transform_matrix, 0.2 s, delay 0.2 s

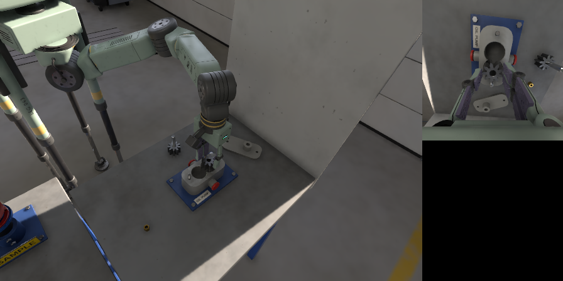R 798 20 939, 0 0 -100, -99 15 0, 42. Base. Camera 1012 -368 1501, -32 59 -74, 83 55 7
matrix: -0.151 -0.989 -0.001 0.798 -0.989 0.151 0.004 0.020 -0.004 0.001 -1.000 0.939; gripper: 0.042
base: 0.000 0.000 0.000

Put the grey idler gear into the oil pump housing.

matrix: -0.151 -0.989 -0.001 0.798 -0.989 0.151 0.004 0.020 -0.004 0.001 -1.000 0.930; gripper: 0.031
